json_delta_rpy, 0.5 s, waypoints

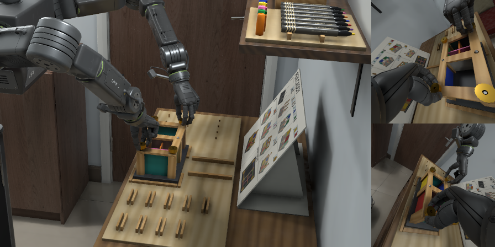R 442 -89 120, 0 -1 -100, 37 93 -1, 18, tips 13 24 104, 20 55 105, 5 54 105, -8 34 50, -18 33 45. L 534 92 120, 0 1 -100, -61 79 1, 18, tips 14 -24 104, 20 -55 105, 5 -54 105, -8 -33 50, -18 -33 45. Base. Camera 726 -1442 868, -11 89 -44, 99 14 4

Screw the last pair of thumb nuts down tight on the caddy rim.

{"right": {"position": {"x": -0.9, "y": 0.8, "z": 0.1}, "rotation": {"roll": -0.2, "pitch": 0.4, "yaw": -42.3}, "grip": 0.04, "thumb": {"thumb_x": 3.0, "thumb_y": 14.0, "thumb_z": -4.1}, "index": {"index_x": -1.1, "index_y": -7.2, "index_z": -2.1}, "middle": {"middle_x": 0.0, "middle_y": -5.0, "middle_z": -2.0}, "ring": {"ring_x": -1.0, "ring_y": 1.7, "ring_z": -2.6}, "little": {"little_x": -0.2, "little_y": 1.8, "little_z": -2.0}}, "left": {"position": {"x": 1.4, "y": 0.1, "z": 0.1}, "rotation": {"roll": 0.1, "pitch": 0.1, "yaw": -39.4}, "grip": 0.04, "thumb": {"thumb_x": -2.2, "thumb_y": -15.4, "thumb_z": -4.8}, "index": {"index_x": -1.1, "index_y": 7.7, "index_z": -2.2}, "middle": {"middle_x": 0.1, "middle_y": 5.9, "middle_z": -2.5}, "ring": {"ring_x": -1.0, "ring_y": -1.9, "ring_z": -2.5}, "little": {"little_x": -0.3, "little_y": -2.0, "little_z": -2.6}}}
